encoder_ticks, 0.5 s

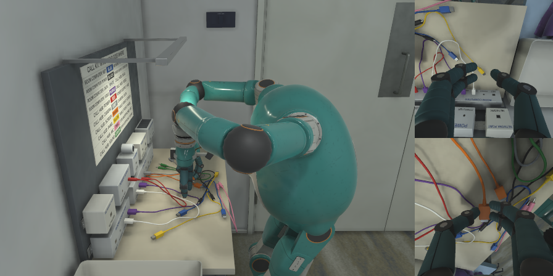R joints 94 46 -79 117 87 -81 -119, 369 -47 69, -2 4 -100, -86 -50 0, 14, tips 0 -15 144, 12 17 146, -12 16 146. L joints 100 85 -73 131 102 -85 -22, 363 238 183, 4 0 -100, 1 100 0, 23, tips 0 20 145, 12 -20 146, -12 -19 147. Torso joints 461. Base. Camera 284 1058 682, 1 -93 -38, -100 -1 -1
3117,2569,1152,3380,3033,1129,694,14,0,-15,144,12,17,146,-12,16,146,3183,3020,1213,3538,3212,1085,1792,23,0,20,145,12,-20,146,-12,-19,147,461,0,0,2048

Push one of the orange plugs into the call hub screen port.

3097,2645,1166,3332,3049,1145,1010,0,0,17,125,12,-10,133,-12,-12,133,3182,3019,1212,3538,3211,1086,1792,23,0,21,145,12,-20,146,-12,-19,147,461,0,0,2048
